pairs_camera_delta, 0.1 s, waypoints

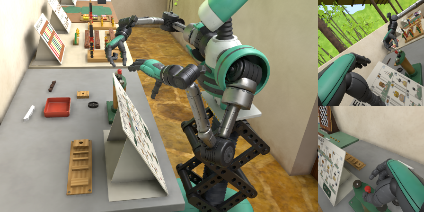R -177 -187 1352, 26 96 -9, -82 18 -54, 21, tips 15 22 125, 16 72 125, 6 44 74, -10 40 66, -22 39 59. L -48 -84 1064, -45 48 75, 49 84 -23, 96, tips 15 12 123, 21 -106 124, 4 -106 125, -13 -107 122, -28 -104 102. Base. Camera 1536, 7 -89 -46

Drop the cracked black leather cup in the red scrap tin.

R: position x=-2 y=-2 z=-1 rotation rx=+0.0 ry=+0.0 rz=-0.1 grip=+1 thumb thumb_x=+0 thumb_y=-1 thumb_z=+0 index index_x=+0 index_y=+1 index_z=+0 middle middle_x=-1 middle_y=+0 middle_z=+1 ring ring_x=+0 ring_y=+0 ring_z=+0 little little_x=+0 little_y=+0 little_z=+0 | L: position x=+0 y=+0 z=+0 | base forward=+0 left=+0 turn_left=+0.0
